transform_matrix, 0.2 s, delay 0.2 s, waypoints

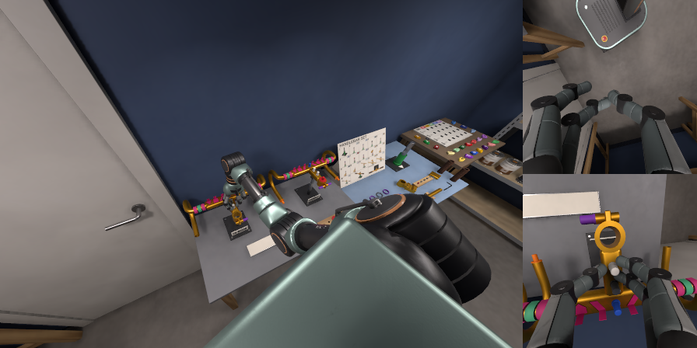R 533 -219 1019, -7 15 -99, 24 96 13, 10, tips 0 -13 146, 12 17 148, -12 12 147. L 193 269 943, -2 -2 -100, -81 58 0, 8, tips 0 6 144, 12 -33 146, -12 -5 145. Base. Head -38 47. Camera 115 -48 1693, 54 -42 -73, -61 -79 0
right matrix: -0.968 0.244 -0.066 0.533 0.232 0.962 0.145 -0.219 0.099 0.125 -0.987 1.019; gripper: 0.010; thumb: 0.000 -0.013 0.146; index: 0.012 0.017 0.148; middle: -0.012 0.012 0.147
left matrix: -0.582 -0.813 -0.017 0.193 -0.813 0.582 -0.021 0.269 0.027 0.002 -1.000 0.943; gripper: 0.008; thumb: 0.000 0.006 0.144; index: 0.012 -0.033 0.146; middle: -0.012 -0.005 0.145
base: 0.000 0.000 0.000
head: -0.658 0.822

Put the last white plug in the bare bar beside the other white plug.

right matrix: -0.968 0.244 -0.066 0.533 0.232 0.962 0.145 -0.219 0.099 0.125 -0.987 1.021; gripper: 0.020; thumb: 0.000 -0.019 0.146; index: 0.012 0.018 0.147; middle: -0.012 0.019 0.147
left matrix: -0.582 -0.813 -0.014 0.193 -0.813 0.582 -0.018 0.269 0.023 0.001 -1.000 0.943; gripper: 0.007; thumb: 0.000 0.005 0.144; middle: -0.012 -0.004 0.145
head: -0.654 0.822
